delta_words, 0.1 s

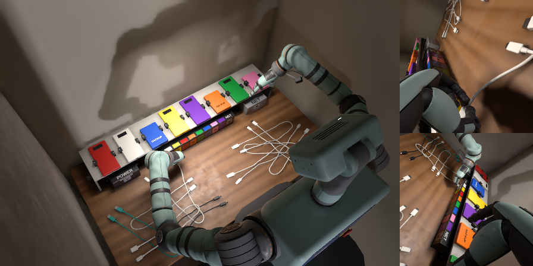R 276 1027 863, -3 100 8, -94 0 -34, 61, tips 13 -11 103, 13 89 104, 5 37 62. L -74 1246 656, -17 95 26, -83 0 -56, 1, tips 15 -29 91, 15 -48 92, 5 -37 62. Base. Camera 2074, 2 84 54, 100 -2 0

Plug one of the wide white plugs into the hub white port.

R right 0 close 1t500500500i501500500m500500500 L left 3 away 1 close 1t500497500i501505500m500500501
